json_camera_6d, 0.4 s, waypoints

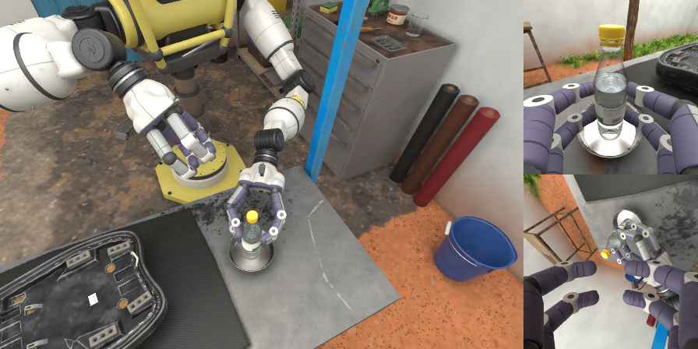R -144 -26 719, 61 72 32, -14 -29 95, 44, tips 29 -35 211, 29 35 211, -29 34 210, -29 -34 211. L -30 187 852, -17 90 -39, -99 -15 8, 49, tips 29 37 234, 29 -38 234, -29 -38 234, -29 38 234. Camera 868, 4 -66 -75
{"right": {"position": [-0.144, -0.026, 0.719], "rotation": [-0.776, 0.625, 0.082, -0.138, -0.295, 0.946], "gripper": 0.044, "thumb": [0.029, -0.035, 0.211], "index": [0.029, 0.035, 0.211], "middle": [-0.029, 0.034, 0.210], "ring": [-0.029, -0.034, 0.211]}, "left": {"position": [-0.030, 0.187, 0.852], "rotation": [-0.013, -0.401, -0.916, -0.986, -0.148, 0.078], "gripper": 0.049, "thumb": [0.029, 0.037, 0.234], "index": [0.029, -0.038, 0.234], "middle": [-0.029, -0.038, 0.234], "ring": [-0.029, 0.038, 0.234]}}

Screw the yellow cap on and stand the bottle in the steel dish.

{"right": {"position": [-0.144, -0.026, 0.719], "rotation": [-0.780, 0.620, 0.081, -0.136, -0.294, 0.946], "gripper": 0.045, "thumb": [0.029, -0.035, 0.211], "index": [0.029, 0.035, 0.211], "middle": [-0.029, 0.034, 0.211], "ring": [-0.029, -0.035, 0.211]}, "left": {"position": [-0.030, 0.187, 0.853], "rotation": [-0.012, -0.401, -0.916, -0.986, -0.150, 0.078], "gripper": 0.058, "thumb": [0.029, 0.042, 0.234], "index": [0.029, -0.043, 0.234], "middle": [-0.029, -0.043, 0.234], "ring": [-0.029, 0.043, 0.234]}}
